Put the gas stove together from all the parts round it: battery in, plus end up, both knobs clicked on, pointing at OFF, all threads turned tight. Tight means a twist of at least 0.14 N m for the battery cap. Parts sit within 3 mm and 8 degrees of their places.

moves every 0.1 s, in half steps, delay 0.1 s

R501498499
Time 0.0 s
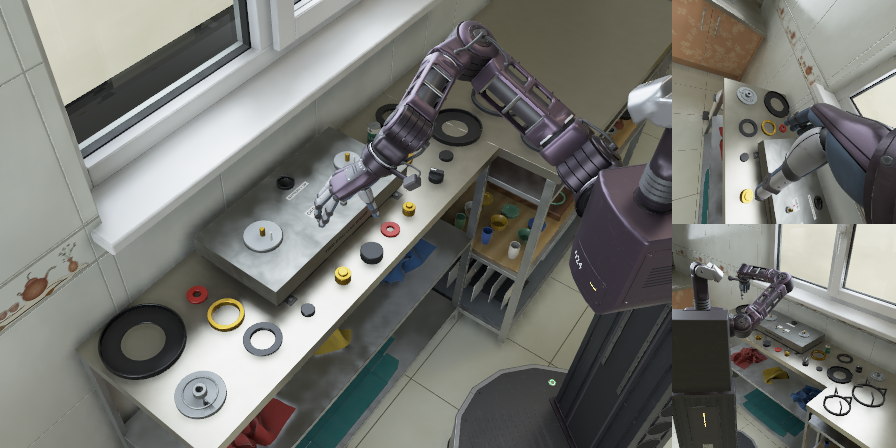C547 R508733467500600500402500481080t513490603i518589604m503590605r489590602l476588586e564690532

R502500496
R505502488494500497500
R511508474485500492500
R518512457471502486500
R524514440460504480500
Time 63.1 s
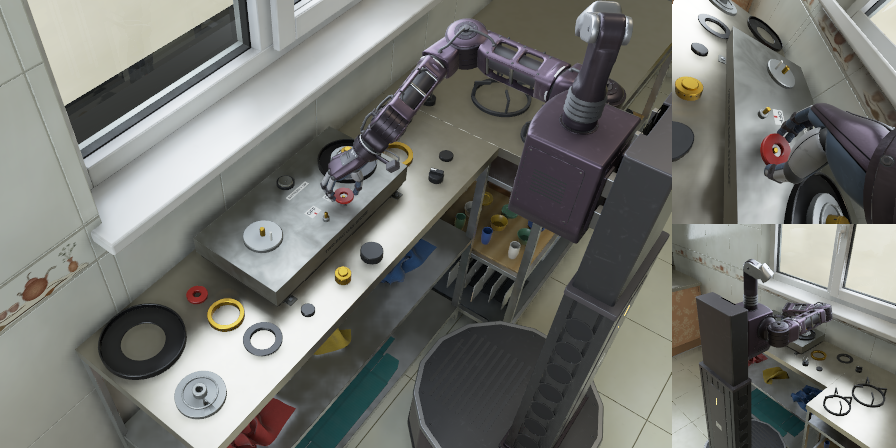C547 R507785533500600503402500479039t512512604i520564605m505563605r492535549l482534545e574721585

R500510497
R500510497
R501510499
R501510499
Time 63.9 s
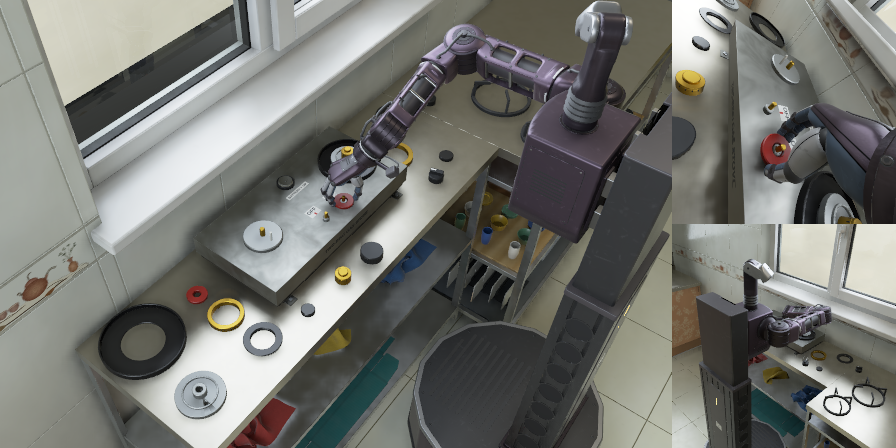C547 R507789533500600503402500479039t512512604i520564605m505563605r492535549l482534545e573724584

hold
hold
Rt499504500i500498500m500498500
Rt500501500i501500500m500499500
Rt500498500i500502500m500502500
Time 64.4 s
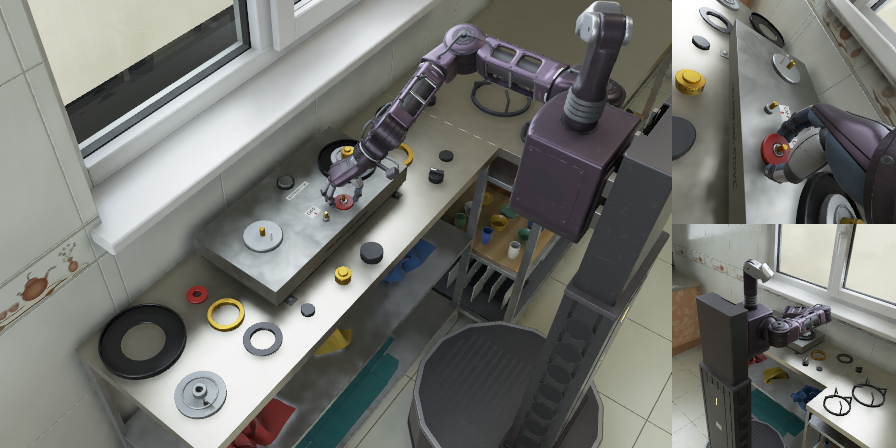C547 R507789533499600503402500479040t512511604i520564605m505563605r492535549l482534545e573724584

R501498499t501496500i500505500m500505500
R503478503t501493500i500510500m500510500r500500501l500500501
R508454512t500495500i500511500m500508500r500498503l500500502
R525438542t500498500i500505500l500500503
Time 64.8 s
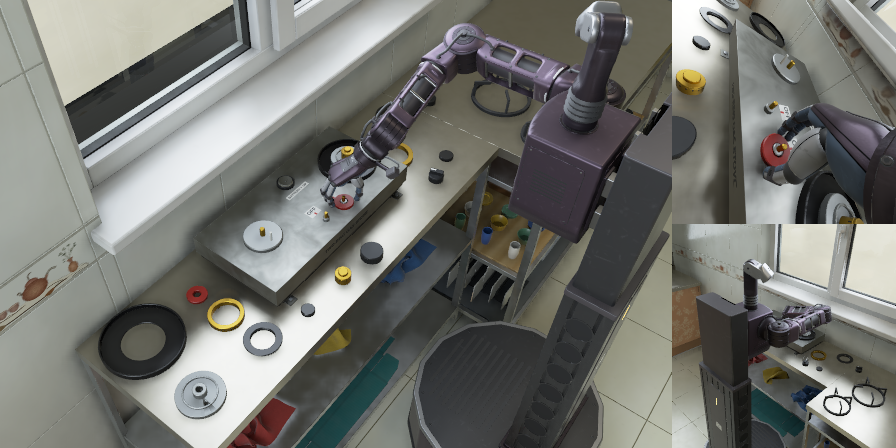C547 R507787534499600503402500479052t513506605i520570605m505570605r492535550l482534545e574721585

R542440576r500499503
R554450602499500499500t500501500e586454571
R559462613499498499500i500499500r500500502l500500501
R562476616r500500502l500500501
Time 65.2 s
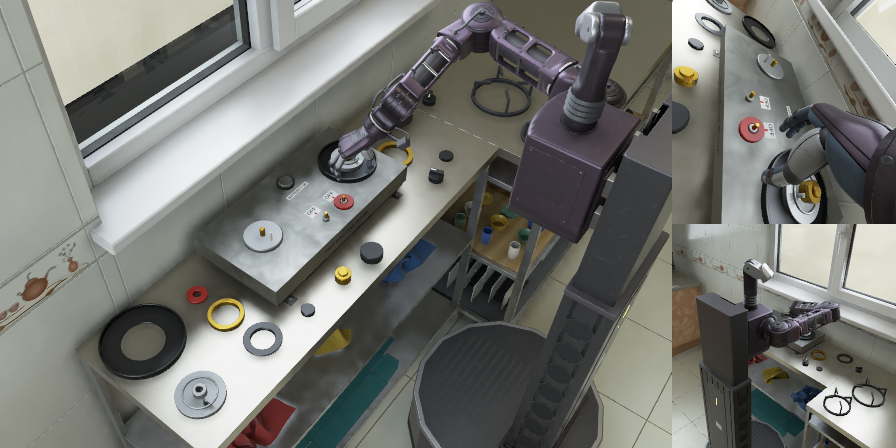C547 R515776550500600503402500479055t513505604i520574605m505573605r492534553l482534548e590713598

R562484616
R563490618499498499500r500500502
R565496619r500500501l501499502e604498538
R563502618e602502529
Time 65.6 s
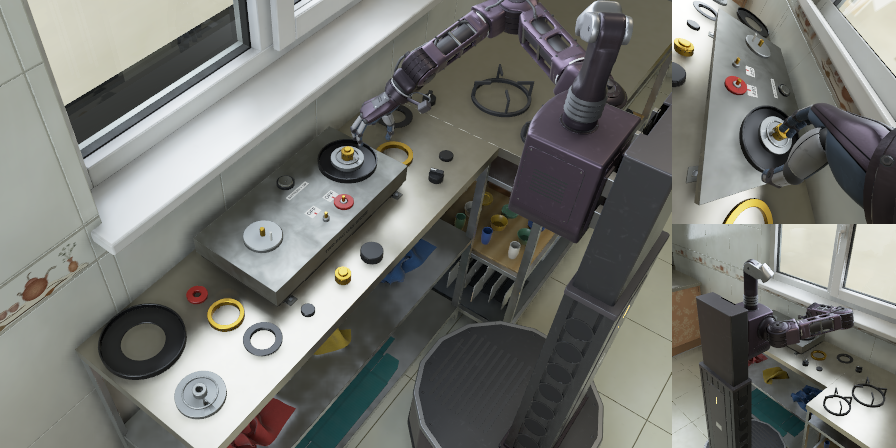C547 R528773573500600502402500478055t513505604i520573605m505573605r492534555l482534549e611712608

R562504619l500499501e595510522
R561508618500498500500e587522516
R561512618
R562518619499498499500
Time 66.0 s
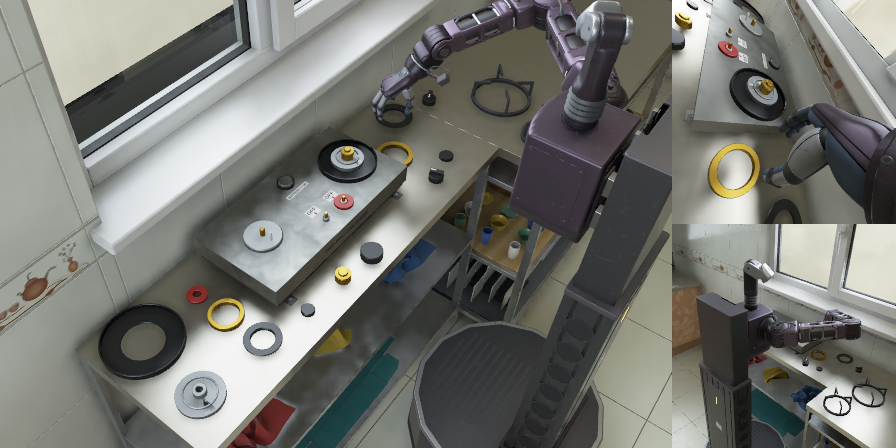C547 R541774597499600501403500477055t513505604i520573605m505573605r492534555l482533550e629716611

R563522618500498497500
R562526616l501500500
R561532615501498499500
R559538613e511530501
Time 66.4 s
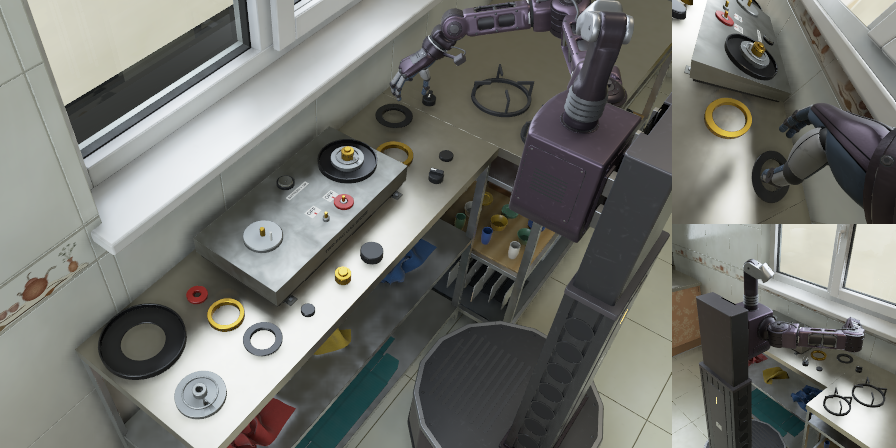C547 R553779621500600500403500477055t513505604i520573605m505573605r492534555l482533550e638723612

R558546612500498500500e497528500
R552554599
R544562582
R529562552
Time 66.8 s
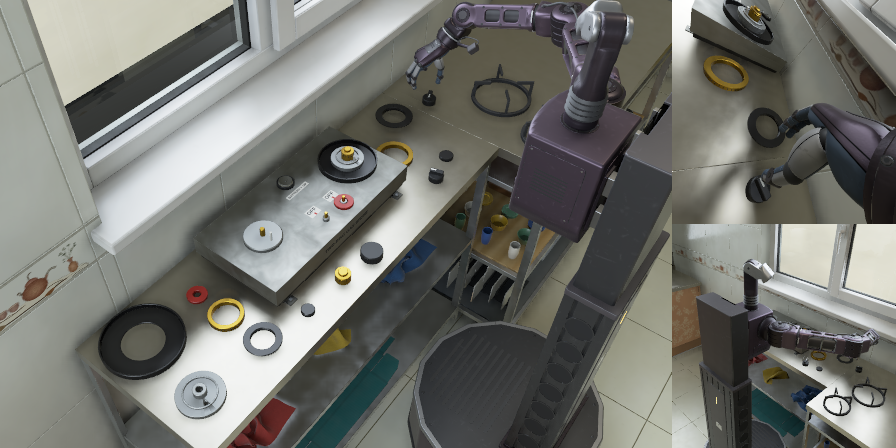C547 R565789643500600499403500476055t513505604i520573605m505573605r492534555l482533550e636729612

R514552525
R504532507
hold
hold
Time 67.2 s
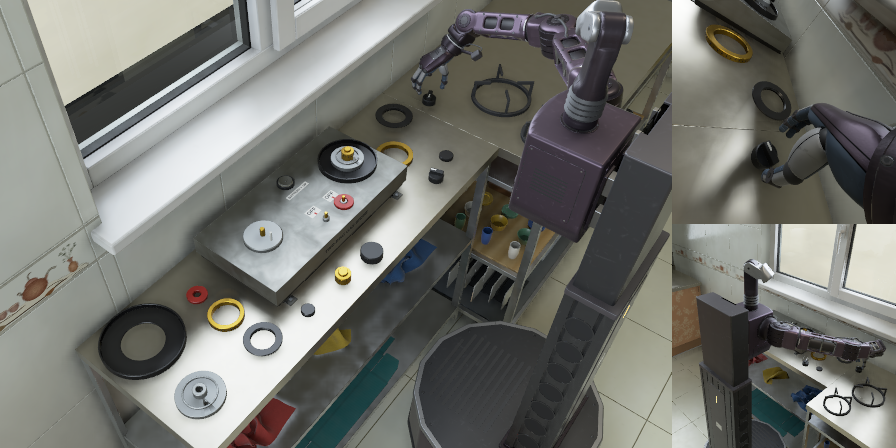C547 R567798648500600500403500475055t513505604i520573605m505573605r492534555l482533550e633734611

hold
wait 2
R500496497500498500500
hold
hold
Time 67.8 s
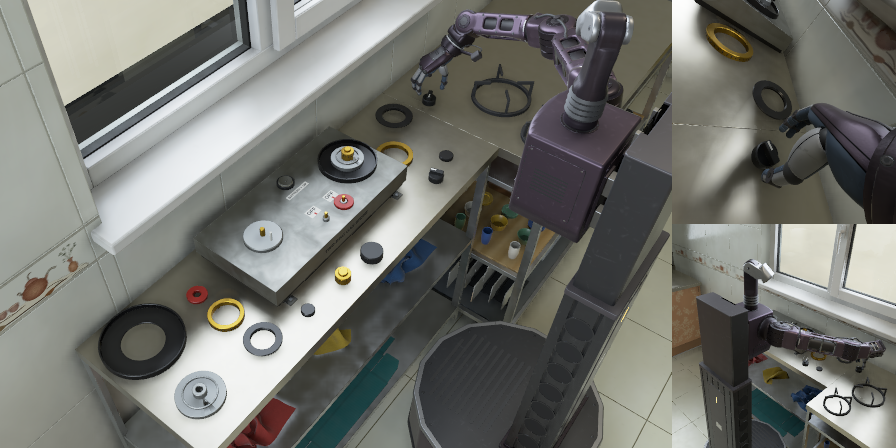C547 R567798648500600500403500475055t513505604i520573605m505573605r492534555l482533550e633734611

hold
R500506497t500504500i500498500m500498500
R499514496t501514499i499494500m500493499r500500498l500500499
R499522496t500506500i500497500m500497500r500501500l500500499
R499524496t500499500i500499500m500499500r500500501l500500501
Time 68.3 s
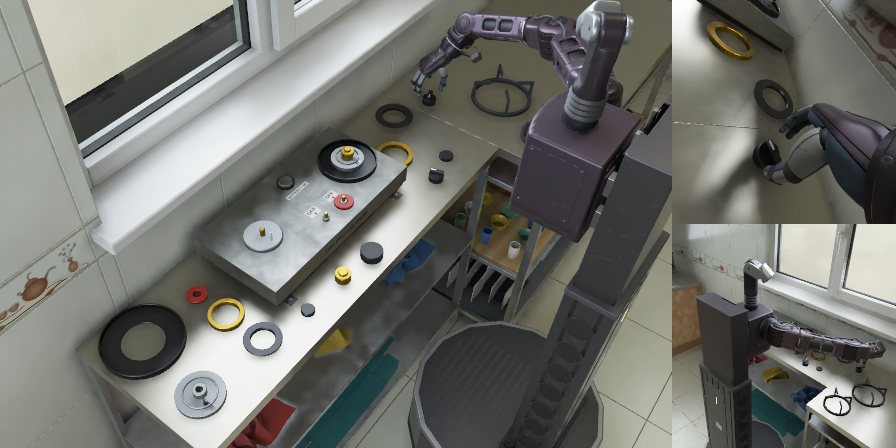C547 R567800648500600500403500475044t513513604i520570605m505569605r492534555l482533550e632735611

R500522497m500502500r500500501l500500501
R500520497i500501500
R500516497m500501500
R499512499t500499500
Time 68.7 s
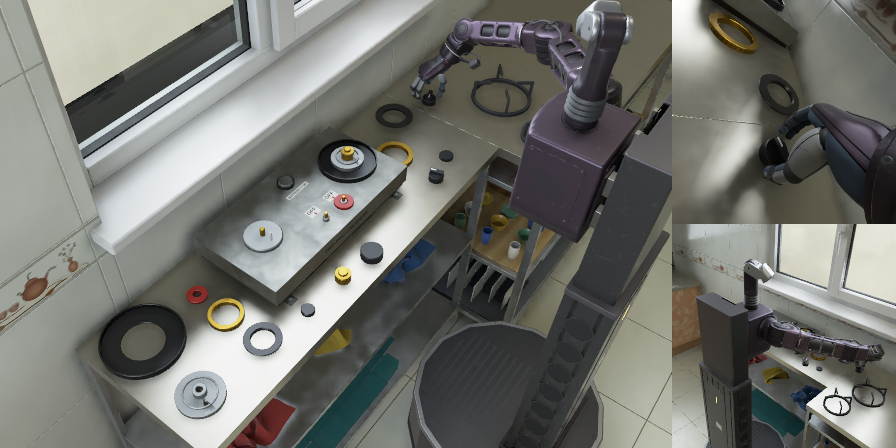C547 R567805648500600500403500475049t513509604i520570605m505570605r492534556l482533550e631738610

hold
hold
hold
Rt500505500i500495500m500495500
hold
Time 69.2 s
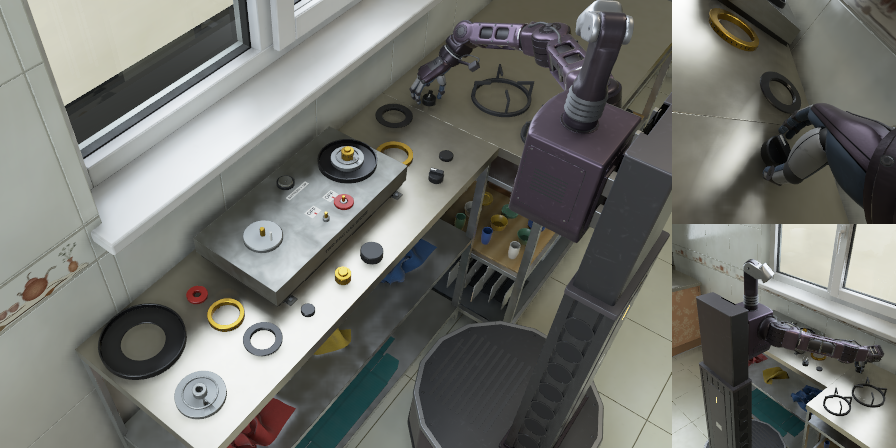C547 R567806648500600500403500475048t513509605i520569605m506570605r492534556l482533550e630739610

Rt500505500m500495500
Rt500504500i500495500m500495500
Rt500504500i500495500m500495500
Rt500504500i500495500m500495500
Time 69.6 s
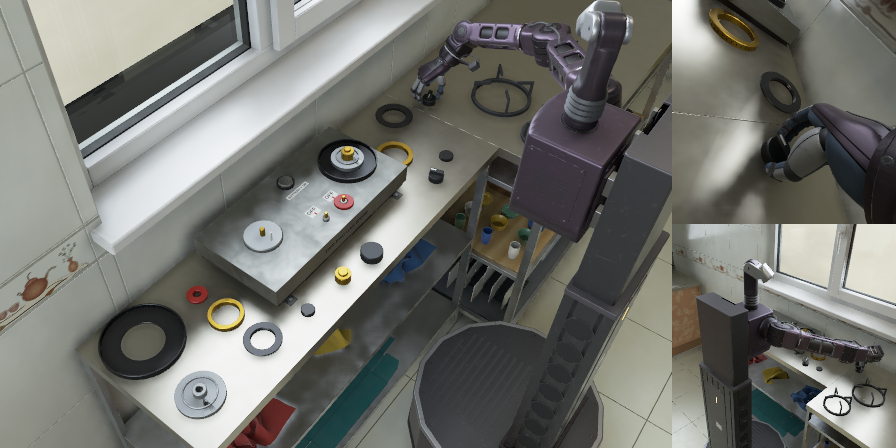C547 R567806648500600500403500475036t513515605i520563605m505563605r492534556l482533550e630739610

Rt500504500i500495500m500495500
Rt500499500i500499500m500495500
Rt500501500i500499500m499500500
Rt501513498i499494499m500496499r500500499l500500499
Rt502525494i499489497m500492497r500500497l500500498
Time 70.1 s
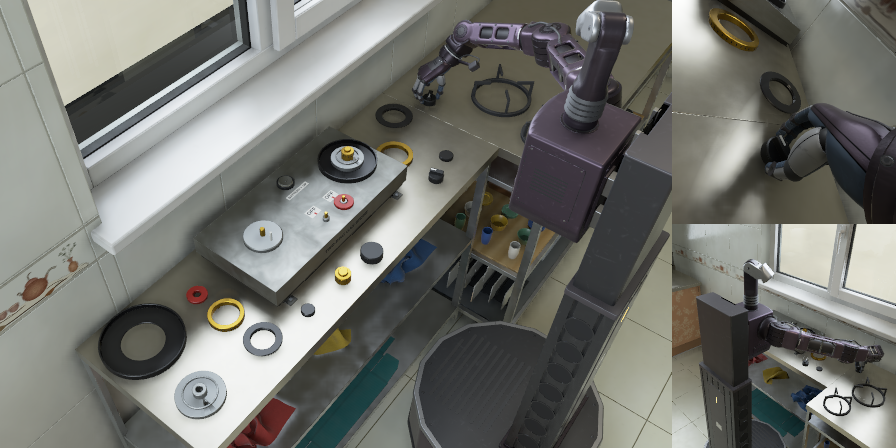C547 R567806648500600500403500475034t513514605i520561606m505560605r492534556l482533550e630739610

Rt503530490i498485496m500488495l501500498
Rt502527491m499487495l501500498
Rt502528491i498484496m499485495r500500498l501500498
Rr500500498
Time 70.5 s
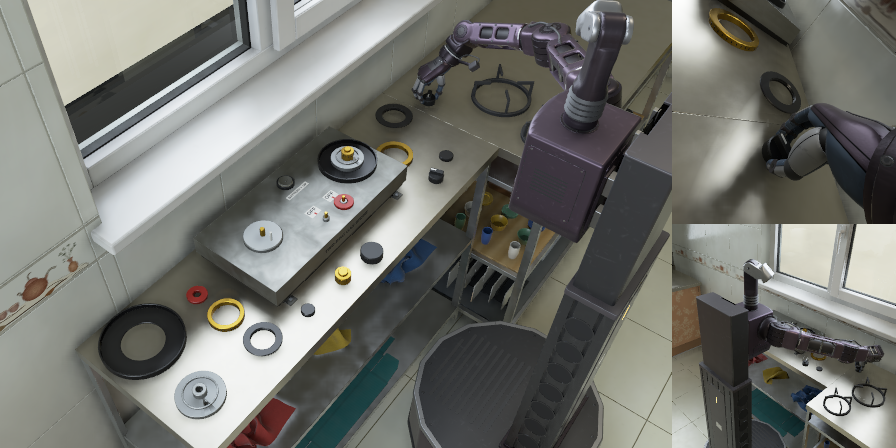C547 R567806648500600500403500475029t513518604i520560605m505560605r492534553l483533548e630739610

R503484497501506501500r500500498l500500498
R504460499501518501500
R511436503501536499500t502528490r500500498l500500498e551446508
R518426508501556499500
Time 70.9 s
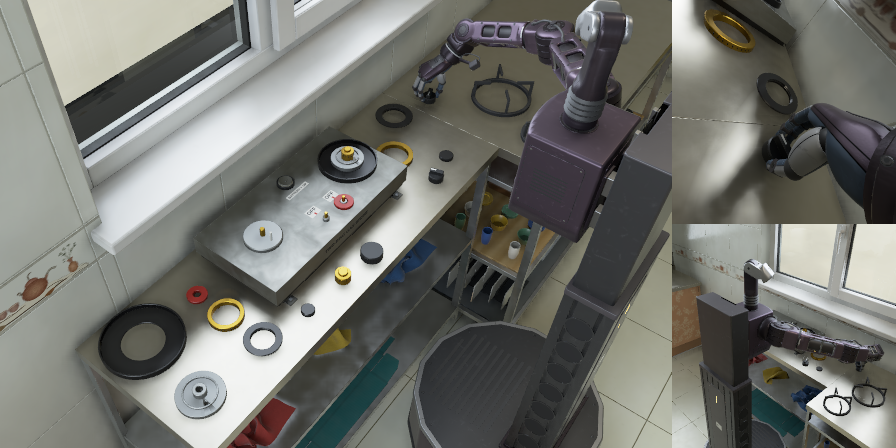C547 R567803648500600500402500480029t513518605i520560606m505559605r492533551l483533546e634736611

R525426513500572500500
R528432513499576501500r500501498l500501498
R526432514499578501500
R525432513500574500500
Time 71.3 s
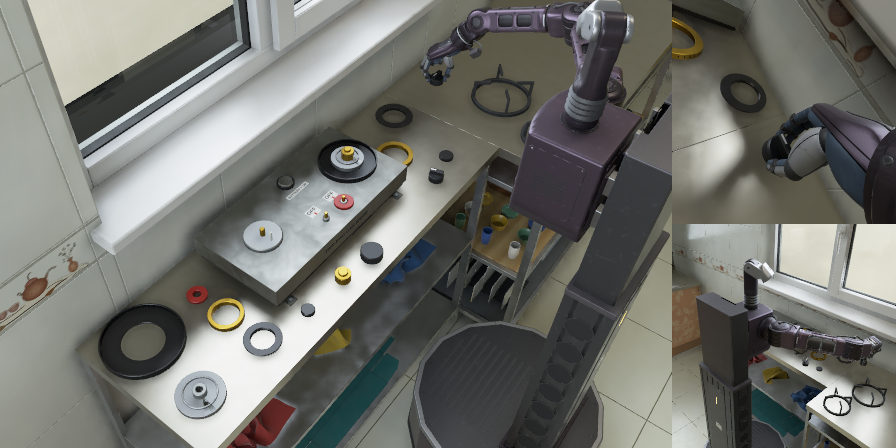C547 R572789651501600501403501523029t513518604i520560606m505559605r492534549l482533544e646724611

R523436514501566501500
R522444512501552501500i498484495m500486494r499501499l500501500
R515462508500534500500
R506480503
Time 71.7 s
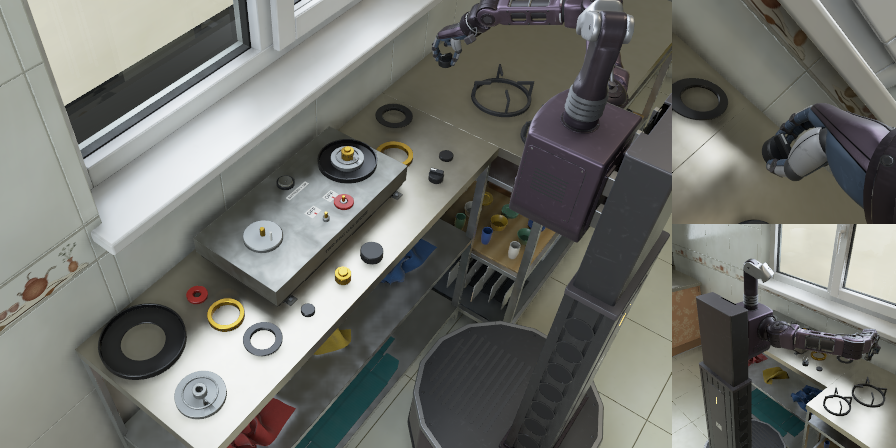C547 R577775654500600501424499565029t513518604i520559605m505559605r492535548l482534543e654718609

R500494500
hold
hold
hold
hold
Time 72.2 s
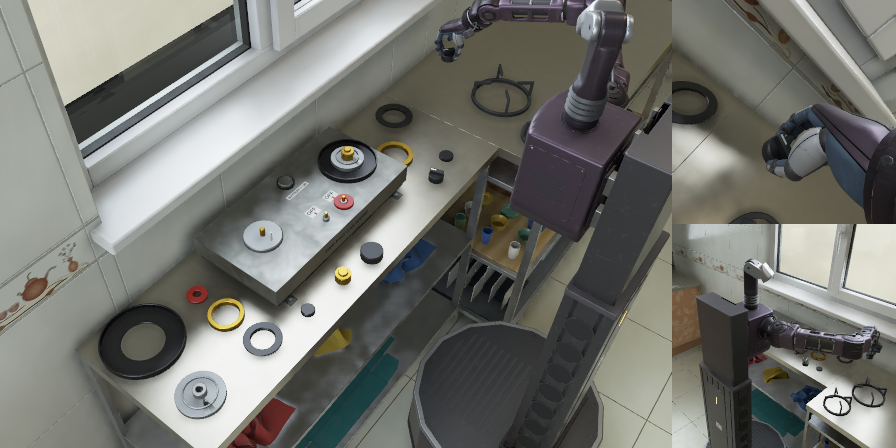C547 R578774654500600500426500568029t513518604i520559605m505559605r491535547l482535543e654717609

R499500496
R499502496
hold
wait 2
B500502500
